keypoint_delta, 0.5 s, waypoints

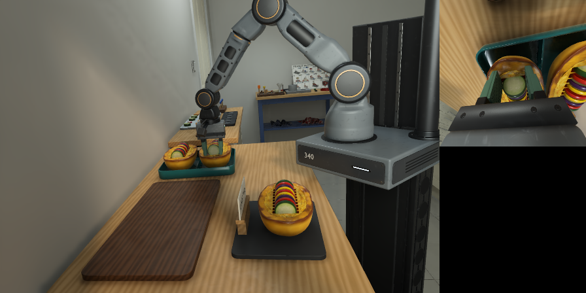R -55 321 1103, -1 100 2, -100 -1 7, 44. Base. Camera 1253, -3 27 96, 100 10 0

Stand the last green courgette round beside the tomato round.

R501503501513500497483499499 B500500500
